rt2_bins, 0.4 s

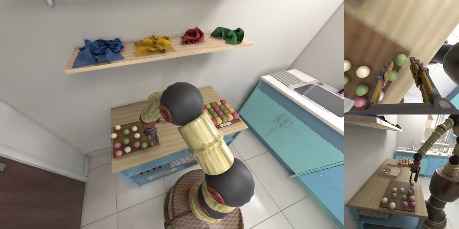R 483 191 938, -1 0 -100, -83 -55 0, 56. Base. Camera 50 171 1742, 61 -19 -77, -29 -96 0

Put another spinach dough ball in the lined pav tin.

0 128 127 118 128 128 128 148 128 128 128
